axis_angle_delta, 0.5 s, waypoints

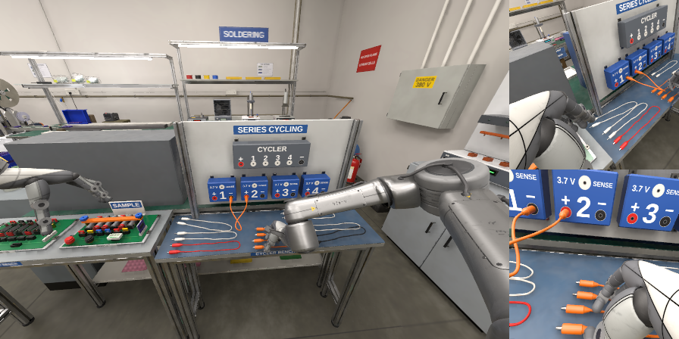R 610 -88 795, 13 45 -88, 96 -28 0, 10, tips 17 32 122, 18 69 123, 7 47 80, -11 44 71. L 513 401 1059, -12 -32 -94, -94 34 1, 104, tips 9 10 133, 25 -112 135, 6 -113 135, -11 -113 131. Base. Camera 146 -6 1339, 90 -7 -44, -8 -100 0

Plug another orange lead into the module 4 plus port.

right position: -0.4 2.3 -3.4; rotation: -0.01 0.03 -1.00 4.6; gripper: 1.0; thumb: 0.0 0.0 0.0; index: 0.0 0.0 -0.1; middle: 0.0 0.0 0.0; ring: 0.0 0.0 0.0
left position: 0.0 0.0 0.0
base: 0.0 0.0 0.0
